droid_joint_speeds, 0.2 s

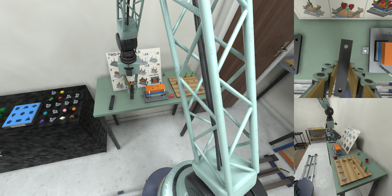R joints -16 32 120 2 28 21, 648 184 127, 0 2 -100, -13 -99 -2, 25. Torso joints 161. Camera 56 195 726, 63 -13 -76, -20 -98 0

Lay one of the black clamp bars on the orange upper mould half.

[0.35, -0.12, 0.09, 0.01, 0.04, -0.47, 0.92, 0.000]
